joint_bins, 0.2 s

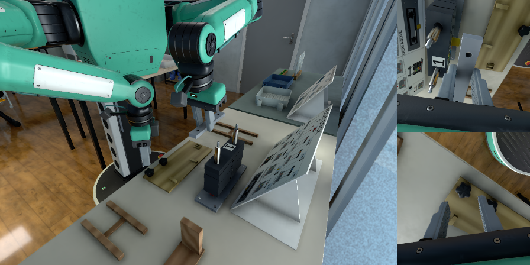R joints 94 43 -118 125 -103 68 -150, 436 -172 86, 0 0 -100, -81 59 0, 43. L joints 99 0 -104 76 -79 93 -5, 576 -66 211, -5 26 -96, -98 -19 0, 22. Torso joints 570. Base. Camera 875 -399 462, -59 61 -53, 72 70 1

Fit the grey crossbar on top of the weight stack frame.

128 128 128 127 128 128 127 100 128 128 128 128 128 128 128 26 128 128 128 128
